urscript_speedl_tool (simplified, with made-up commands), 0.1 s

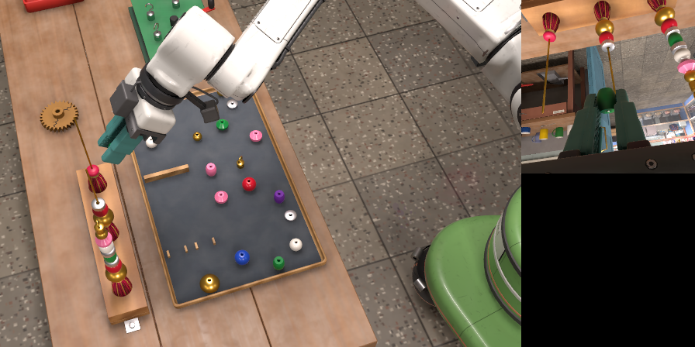R -222 844 623, -61 77 -20, 31 0 -95, 19. Base. Camera 1095, 0 83 56, 100 0 0

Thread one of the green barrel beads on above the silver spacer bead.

speedl(in_tool([-0.096, 0.018, 0.072, 0.00, 0.00, 0.00]), a=5)
rq_move(211)
set_base([0.000, 0.000, 0.00])
